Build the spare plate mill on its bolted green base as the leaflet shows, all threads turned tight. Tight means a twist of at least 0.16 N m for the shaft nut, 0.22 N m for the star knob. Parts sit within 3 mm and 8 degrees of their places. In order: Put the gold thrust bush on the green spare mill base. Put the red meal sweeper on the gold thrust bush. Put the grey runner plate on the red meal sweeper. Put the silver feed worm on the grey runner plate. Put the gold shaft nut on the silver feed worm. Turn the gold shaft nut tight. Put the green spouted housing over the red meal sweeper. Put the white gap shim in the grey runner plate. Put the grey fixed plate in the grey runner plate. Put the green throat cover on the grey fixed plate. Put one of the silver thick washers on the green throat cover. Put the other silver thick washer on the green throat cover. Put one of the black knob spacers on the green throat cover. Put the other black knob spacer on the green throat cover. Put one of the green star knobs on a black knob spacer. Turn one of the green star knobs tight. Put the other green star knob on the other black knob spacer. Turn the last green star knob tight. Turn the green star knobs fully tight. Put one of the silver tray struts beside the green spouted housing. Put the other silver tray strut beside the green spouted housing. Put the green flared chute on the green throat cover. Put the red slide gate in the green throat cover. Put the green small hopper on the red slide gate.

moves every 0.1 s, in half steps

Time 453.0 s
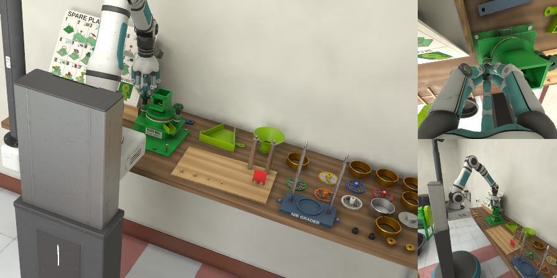C532 R470741701506600498512497401021t500480649i518494649m511514648r489514648l485493648e453617622

Rt500505498i496502498m498497499r502499499
R501500496500498500500l500501500
R501500496499466502500i498501499
R501500496496426502500t500501499r501499499l500502499
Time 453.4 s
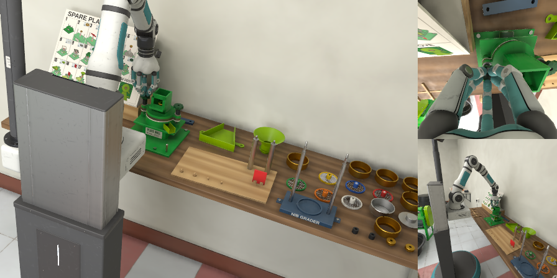C532 R470741701505600498528497404015t500484647i515495647m509512647r491513647l485493648e453617622

R503498497496402502500
R501498498496394502500
R501498498495394503500l501501500
R500498497493394502500
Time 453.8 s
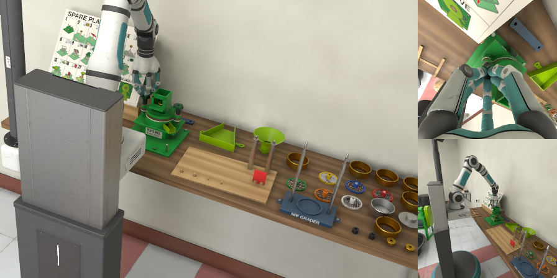C532 R470741701505600498587495451014t500485646i515495647m509512647r491512647l485495647e453617622

R501498498494394500500
R501498498496394502500
R503500497495394503500
R503500497495394503500
